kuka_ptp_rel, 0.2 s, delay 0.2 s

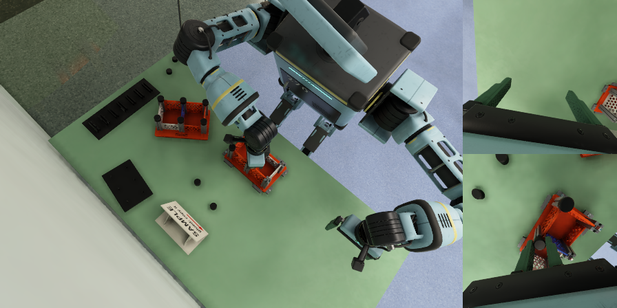R joints 136 11 -106 103 -74 74 -47, 424 10 100, -1 0 -100, -71 -70 0, 23. L joints 128 73 -89 113 97 -98 41, 439 385 152, 0 0 -100, 0 -100 0, 110. Torso joints 397. Base. Camera 799 163 1028, -34 -21 -91, -67 74 8

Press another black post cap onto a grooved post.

R: PTP_REL {A1 -0.68, A2 -0.20, A3 -0.46, A4 -0.18, A5 -0.68, A6 -0.46, A7 0.08}
R: GRIP(0.1)
L: PTP_REL {A1 -0.05, A2 -0.10, A3 -0.03, A4 -0.21, A5 -0.03, A6 0.03, A7 -0.12}
